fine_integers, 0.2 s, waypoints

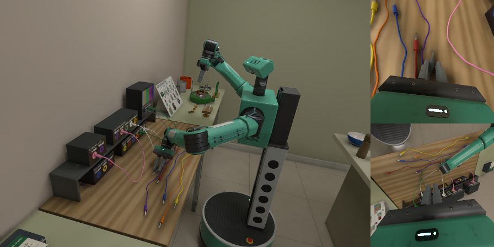R 410 92 452, 15 34 -93, 0 94 35, 5. L 532 439 16, 13 69 -71, 98 -19 0, 19. Base. Camera 170 1435 785, 20 -89 -42, -96 -26 8
40988,9187,45246,446,29477,5255,530,53185,43868,1594,-19432,-16101,-8035,1896,0,0,0

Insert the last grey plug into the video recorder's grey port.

40962,9187,45253,444,29475,5254,765,53145,43801,1565,-19523,-16029,-8052,0,-6,-4,-1
